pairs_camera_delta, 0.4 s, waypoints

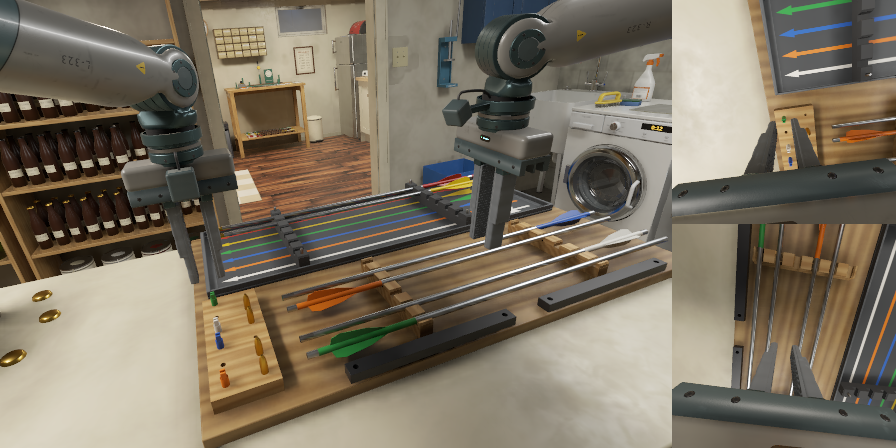R 228 16 573, 6 89 46, -36 -41 84, 23. L -188 67 545, 7 91 41, 93 -21 29, 24. Base. Camera 373, -7 -91 -42

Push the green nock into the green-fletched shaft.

R: position x=+32 y=+30 z=-47 rotation rx=-2.7 ry=+0.5 rz=-0.6 | L: position x=+0 y=+0 z=+0 rotation rx=+0.0 ry=+0.0 rz=+0.1 | base forward=+0 left=+0 turn_left=+0.0
